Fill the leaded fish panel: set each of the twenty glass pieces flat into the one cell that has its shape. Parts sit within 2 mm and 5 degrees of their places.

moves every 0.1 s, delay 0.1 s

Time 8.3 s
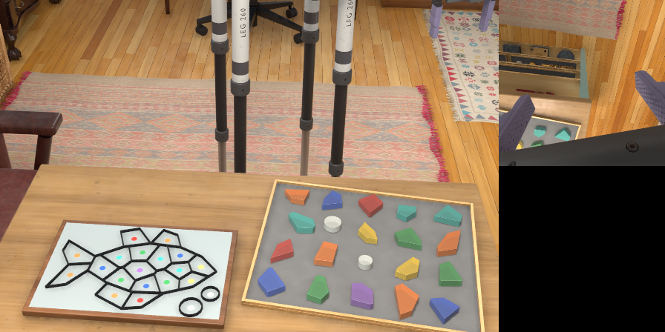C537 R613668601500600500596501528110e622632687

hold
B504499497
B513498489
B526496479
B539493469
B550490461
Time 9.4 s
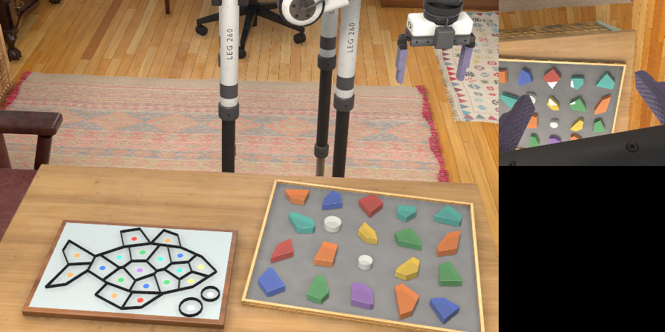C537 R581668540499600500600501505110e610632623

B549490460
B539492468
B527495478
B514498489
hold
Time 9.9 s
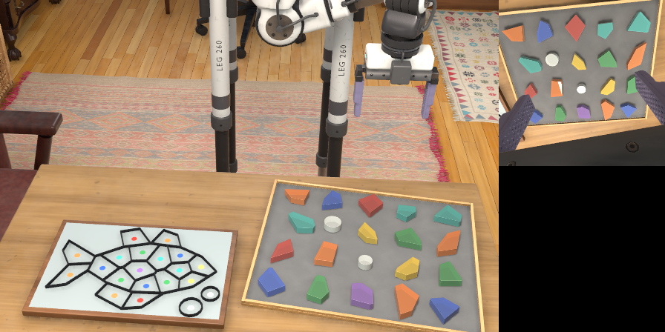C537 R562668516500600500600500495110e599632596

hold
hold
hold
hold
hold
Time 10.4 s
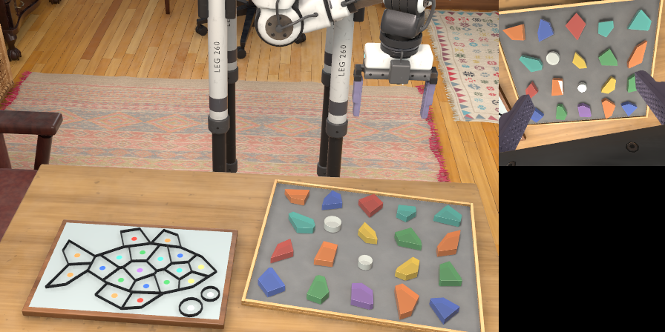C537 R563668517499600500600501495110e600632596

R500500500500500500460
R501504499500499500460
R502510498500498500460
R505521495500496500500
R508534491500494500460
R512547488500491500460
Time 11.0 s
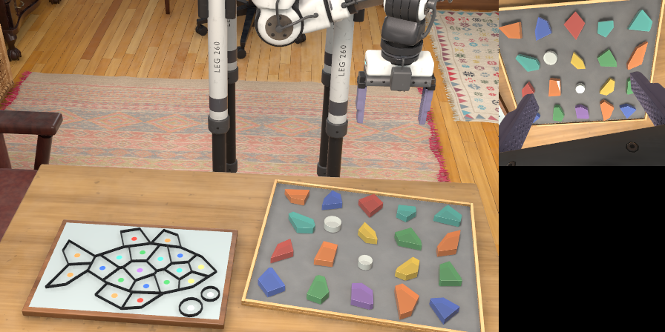C537 R564674515500600500600500499086e601636595

R513556486500489500470
R514560485500488500500
R514560484500488499500
R514559485499489499500
R513555486499489499500
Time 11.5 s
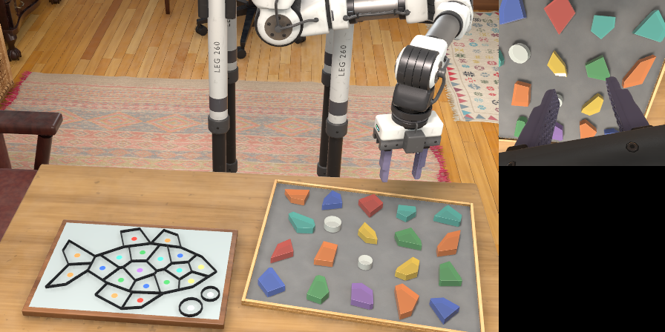C537 R572704507500600501598500520049e603650591

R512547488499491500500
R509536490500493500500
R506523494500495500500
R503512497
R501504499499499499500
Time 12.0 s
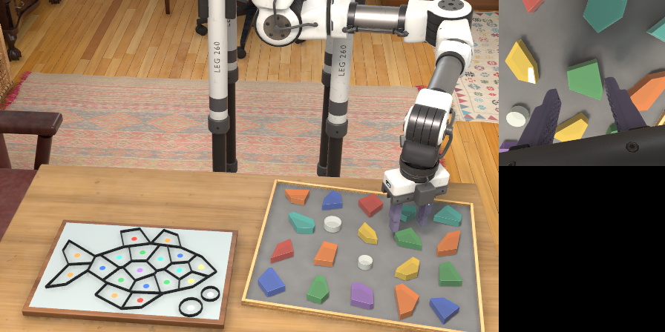C537 R577724503500600501595500533049e603658588

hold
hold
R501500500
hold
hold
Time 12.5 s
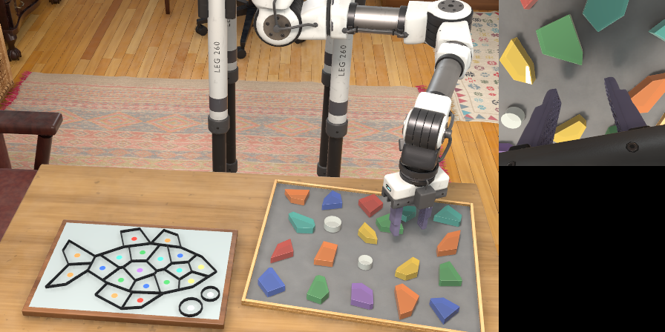C537 R577725502500600500594500533049e604658588

hold
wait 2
R493499511500497501500
R486499521500494501500
R483498525500493500500
R485499523500494500500
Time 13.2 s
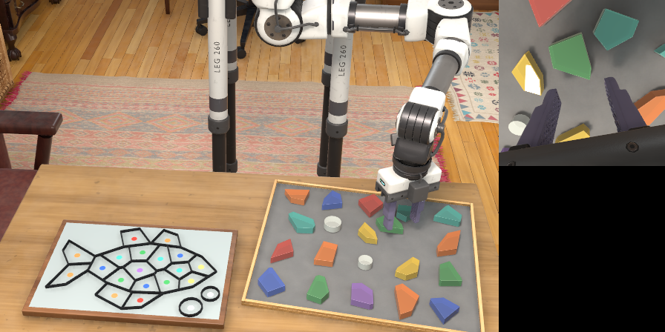C537 R572724509500600500592500539049e605658593

R491500515
hold
hold
hold
R500504500501499500500
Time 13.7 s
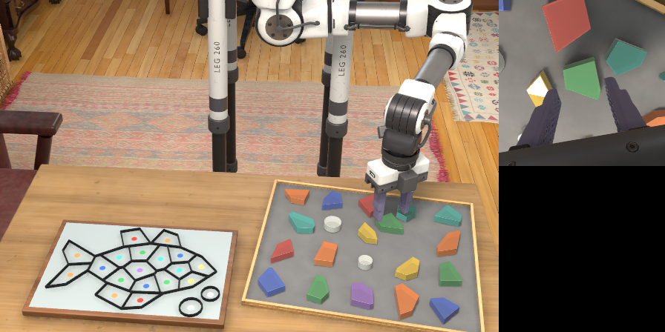C537 R570724513500600500591500542049e605657595

R499508500
R499511500
R500512499
R500511500
R500509500
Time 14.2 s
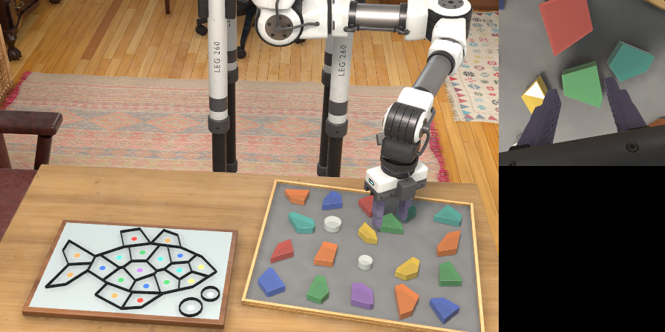C537 R570729513500600501590500543049e605660594

R500505500
hold
hold
R500500500500500500483
hold
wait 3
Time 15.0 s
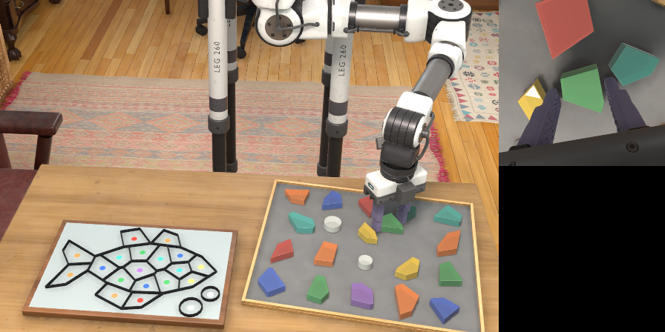C537 R570731513500600500590500543041e605660594

hold
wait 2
R499494500
R499488500
R497481499500499500500
R491478498500497500500
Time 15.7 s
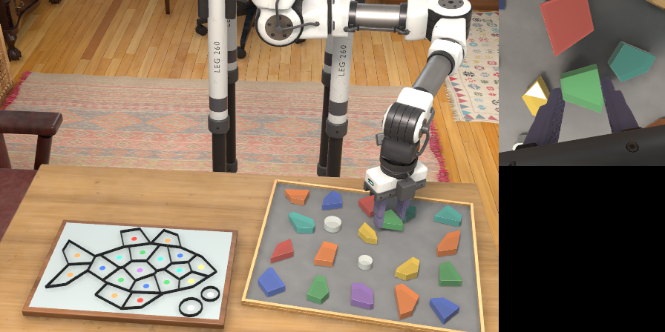C537 R569726513500600500590500543040e605658594

R479480496500493500500
R466485494500489500500
R453489492500485500500
R444492491500483500500
R440496490500481501500
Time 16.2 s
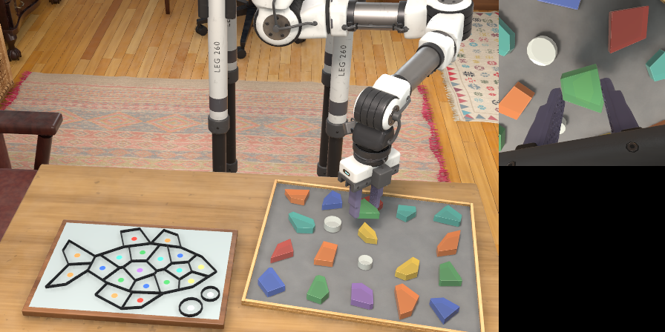C537 R550719509500600501579499562040e601653582

R439499490500481501500
R439500490500481500500
R439500490500481500500
R439500490499480500500
R440500490499480501500
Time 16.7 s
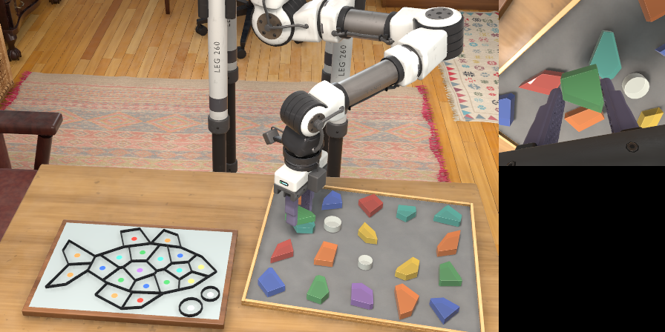C537 R517718503500600501552499585040e588651557

R439500490500481501500
R439500490500481501500
R439501490499481500500
R440502490499481500500
R439503490499481500500
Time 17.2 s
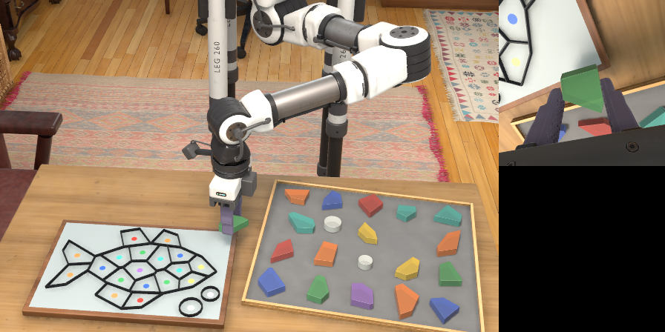C537 R485719498500600501520500598040e566650535

R439505490499481500500
R441506490499481500500
R446507491500482501500
R454507492500485501500
R464506494499489500500
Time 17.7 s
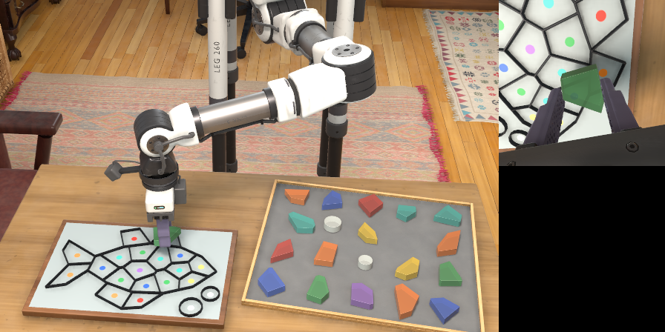C537 R456722493500600501487499599040e539653523

R477504496499493500500
R489502498499496501500
R496501498
hold
R500500500
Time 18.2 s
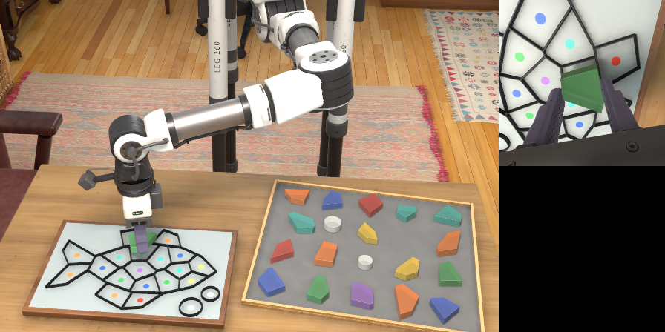C537 R449724491499600500480500598040e533653521

hold
hold
R501503500501500500500
R501506500
R501509500
R501509500
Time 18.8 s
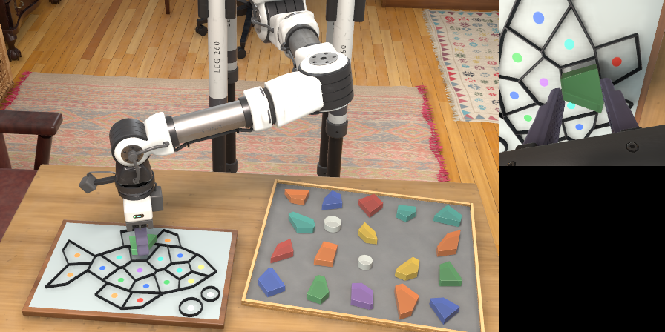C537 R449725491499600501480499598040e533654521

R500508500
R500506500
R500504500
hold
hold
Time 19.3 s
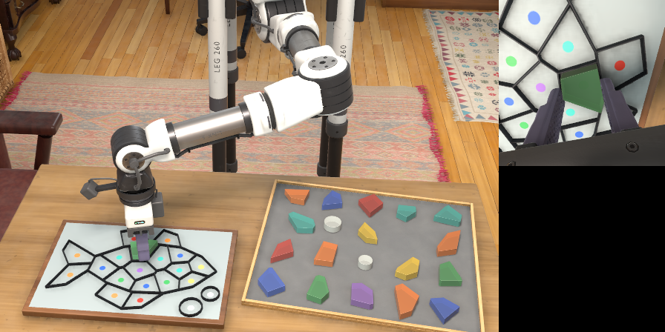C537 R449728491499600501480499598040e533656521

R500502500500500500510
R500502500500500500505
hold
hold
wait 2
R500496500
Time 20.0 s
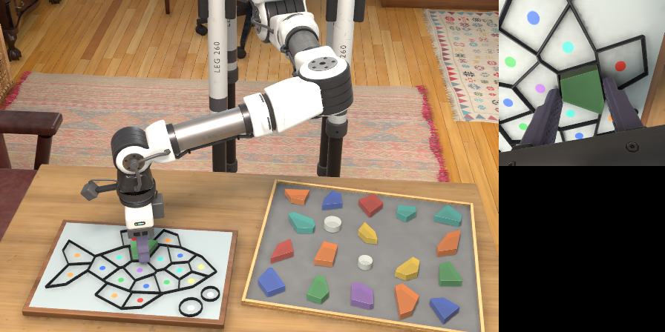C537 R449729491499600501480499598045e533656521

R500490500
R502485500
R506481501
R515484503500499500497
R527491506
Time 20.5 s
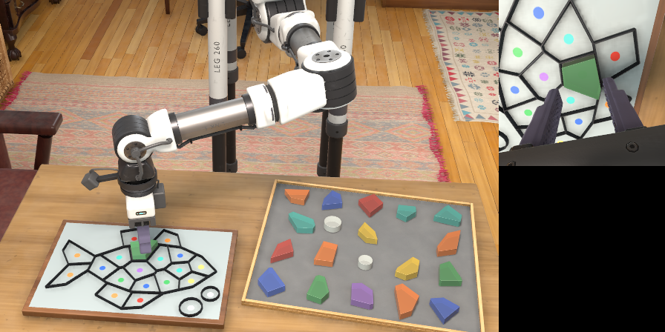C537 R451722492499600500480499598045e535653522

R540496508501499499500
R550497511501498499500
R556497513
R559498514500499500500
R560499513500499500500
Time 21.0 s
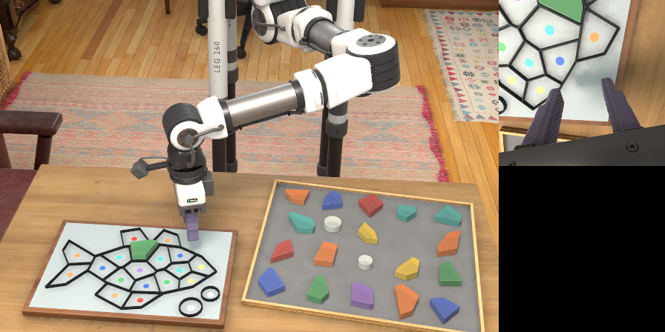C537 R478720498499600500478500597042e561649532

R560500513500498500500
R559501513501498499500
R559502513501498499500
R559503514e541502543
R559504514500499500500
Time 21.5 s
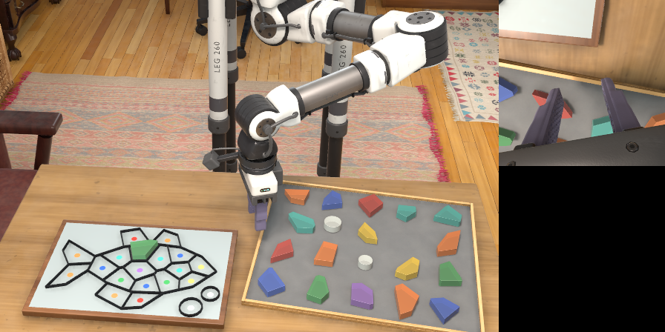C537 R510721505500600500475500597042e585648553

R558505513500499500500
R556506512500498499500
R550507511
R541506509501499499500
R529505507
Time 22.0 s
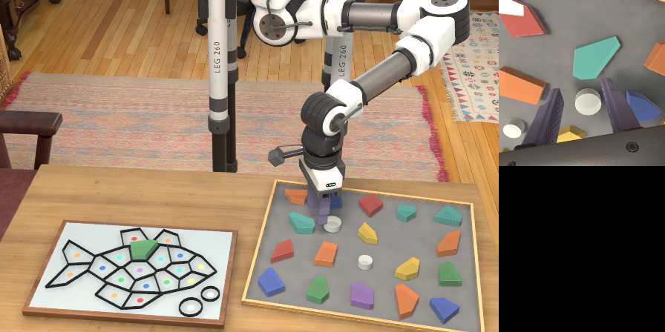C537 R537724512500600500472500596042e598648575

R517503504
R508502502
hold
R500501500500499500500
hold
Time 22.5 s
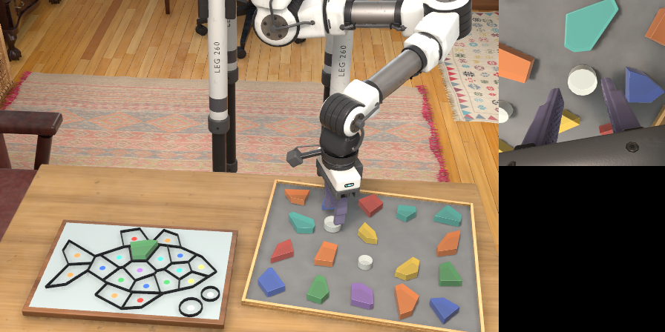C537 R542725513500600500472500596042e600649579

hold
R499503500
R499507500500501500500
R499510501
R500511500
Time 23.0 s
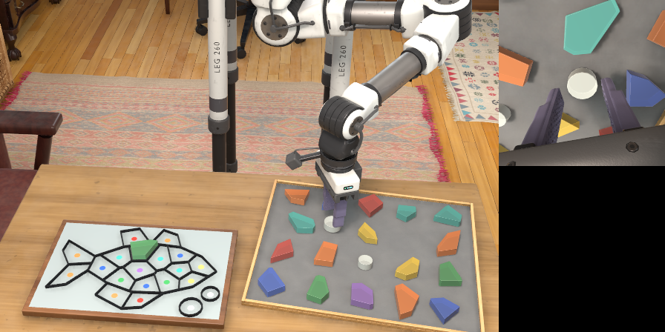C537 R541727513500600500472500596042e600650578

R500510500
R500508500
R500504500
R500501500
hold
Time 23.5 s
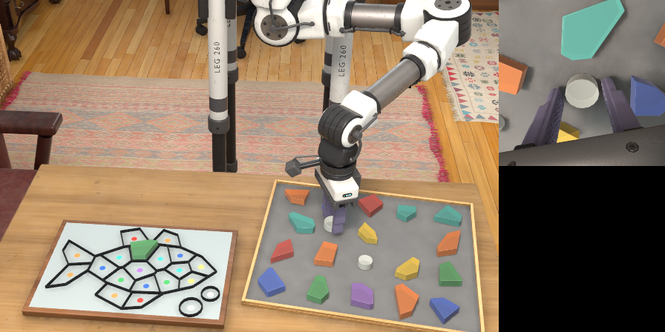C537 R541731513500600500472500596042e600652578

R500500500500500500483
hold
hold
hold
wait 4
R500494500
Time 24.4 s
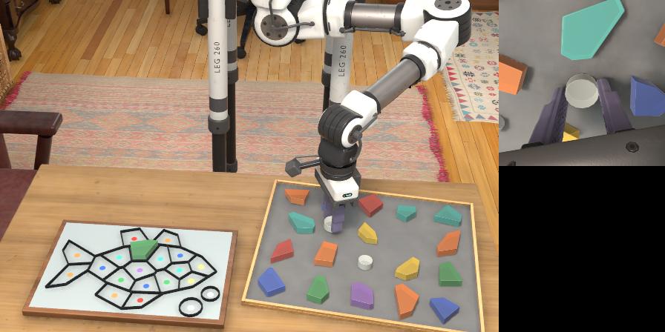C537 R541731513500600500472500596033e600652578

R499488500
R497482498
R493479494
R483481485
R472486477
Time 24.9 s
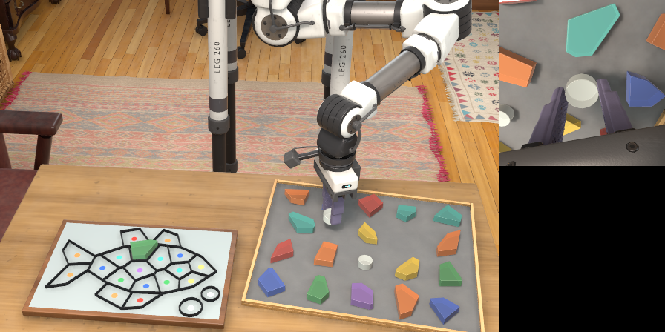C537 R539723511500600500472500596033e598647575

R461490468
R454493462
R451497459
R450500459499500501500
R450501459
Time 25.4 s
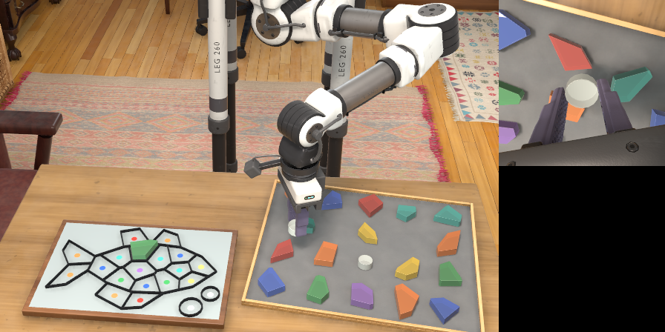C537 R517719493500600501472499596033e581648549

R450502459
R450504459
R450506459
R452507460
R455508462
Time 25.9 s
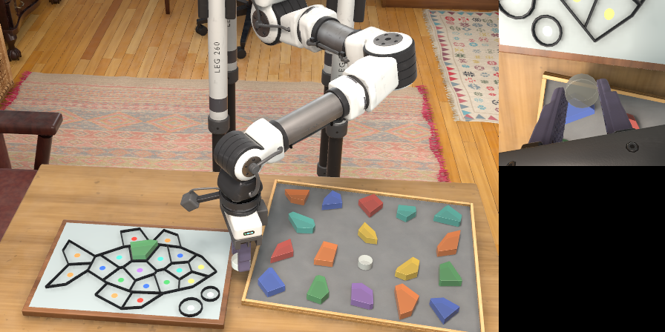C537 R493720473499600501473499596033e561651532

R462507468
R470506475
R482505484
R491503491
R498502496
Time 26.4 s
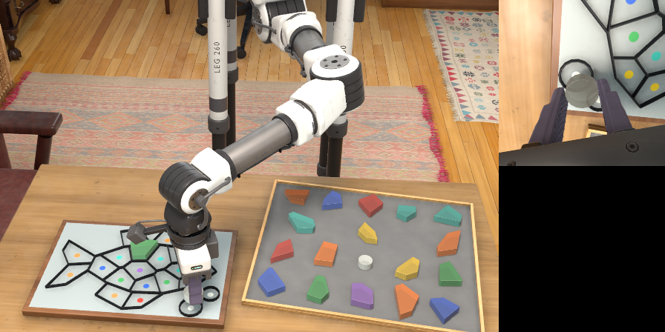C537 R475724458499600501472499596033e537657522

hold
hold
R500500500
hold
R500502499501499500500
R499505499501499499500
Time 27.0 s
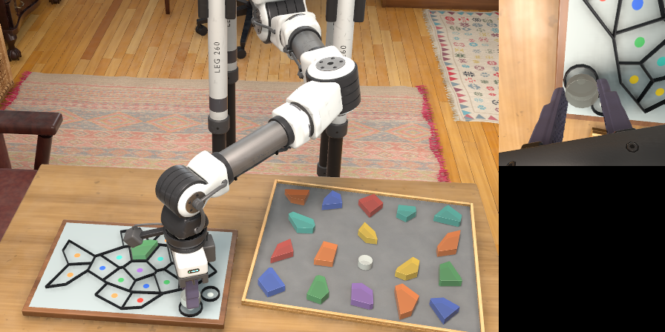C537 R475724457499600501472499596033e537657522

R499508499
R500509500
R501507500
R500505500
R500504500
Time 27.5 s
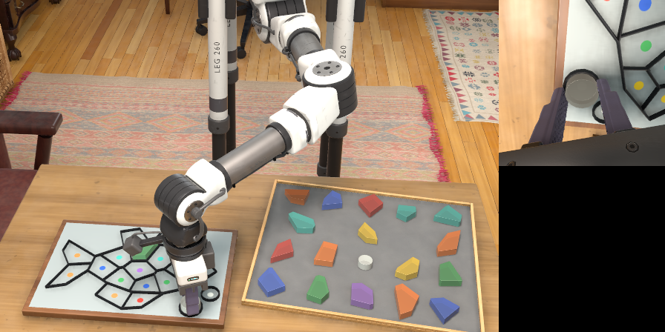C537 R474728457500600501472499596033e535659521

hold
hold
R500502500500500500510
R500502500500500500506
hold
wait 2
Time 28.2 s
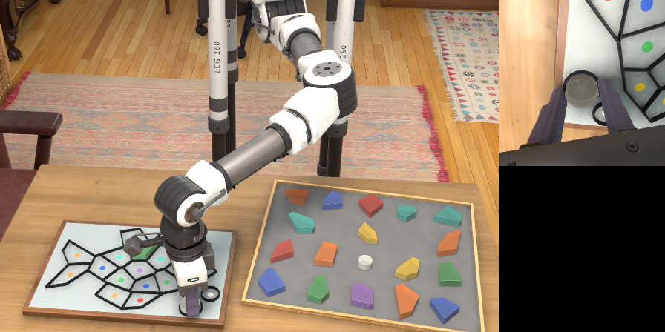C537 R474729457500600501472499596039e536659521

hold
R500496500
R500490500
R502484500
R506481500500499500500
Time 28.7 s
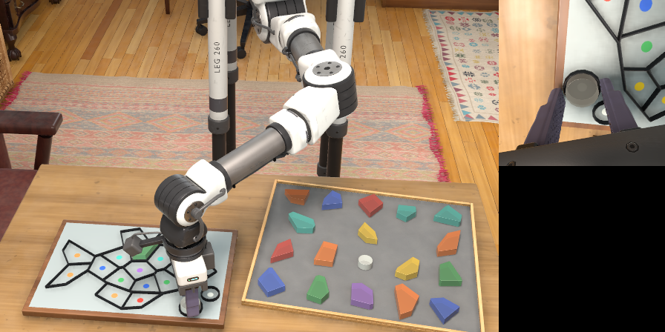C537 R474726457500600501472499596039e536657521

R515485500500498500515
R528492500500497500500
R542497499500496500500
R553497500500494500500
R560497500500493500500
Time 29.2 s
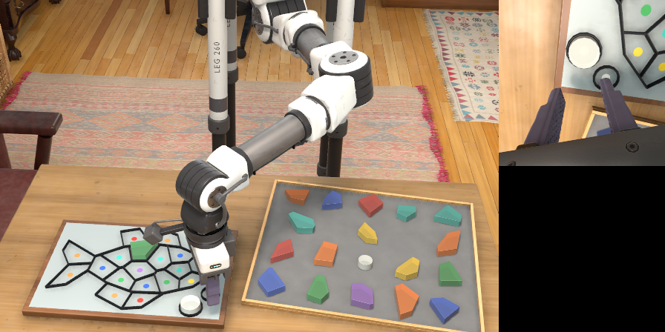C537 R488721457500600501467499594046e549654526

R562498500500493500500
R562500500501494500500
R562500500501494500500
R562500500500493500500
R562500500500493500500
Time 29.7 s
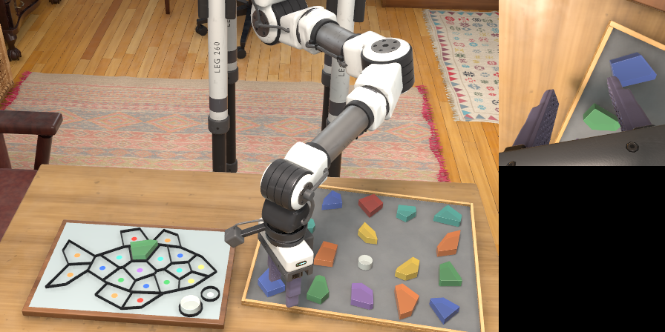C537 R521720457499600501455499589054e567653536

R562501500500493499500
R562502500500493499500
R562503500500493500500
R562504500500494500500
R561505501500494499500
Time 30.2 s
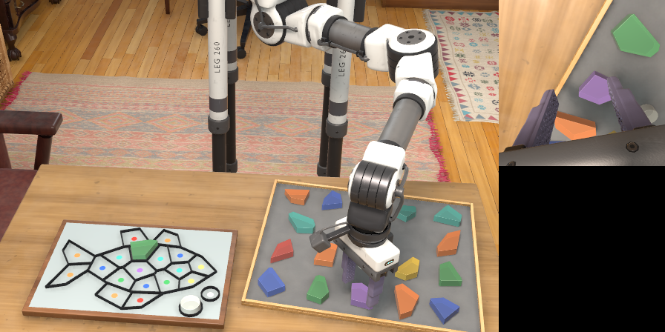C537 R554721458499600500444499583054e578655545

R559506501500494499500
R552507500500494500500
R543506500500495500500
R530505500500497499500
R517503500499498499500
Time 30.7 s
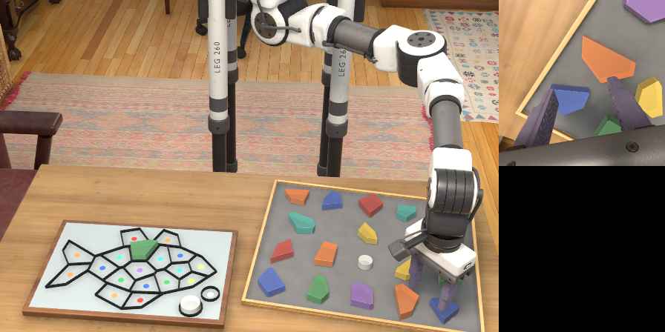C537 R581724458499600500436499577054e582658548

R508502500
hold
hold
hold
hold
hold
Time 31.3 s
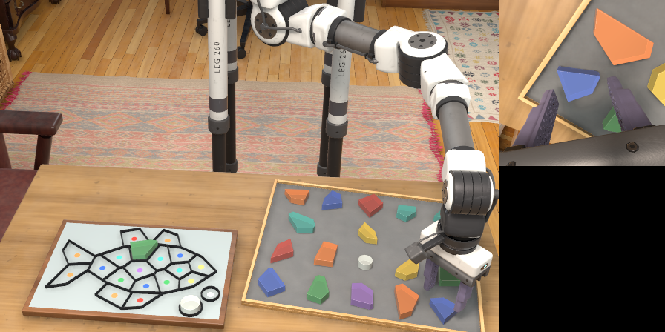C537 R584725458500600499436500576054e582658548

R499499499
hold
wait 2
R500504500501499500500
R500508501501498500500
R500511501
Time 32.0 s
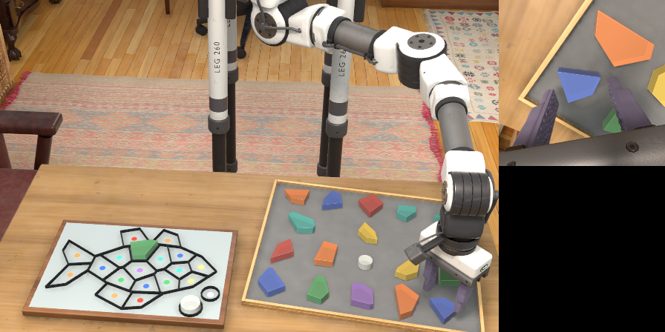C537 R584726458500600500434500576054e582659547

R501511501500499500500
R501511500
R500509500
R499505500
hold
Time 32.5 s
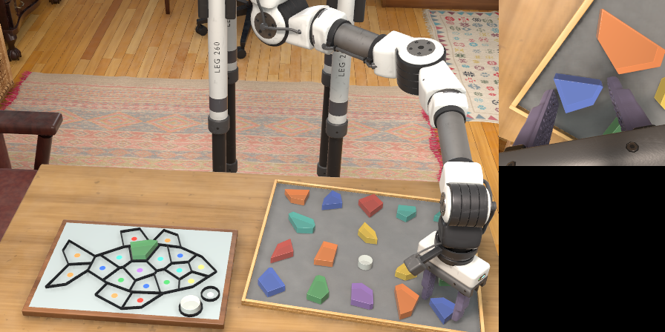C537 R584731458500600500434500575054e582661547

R500500500
R500500500500500500483
hold
hold
hold
hold
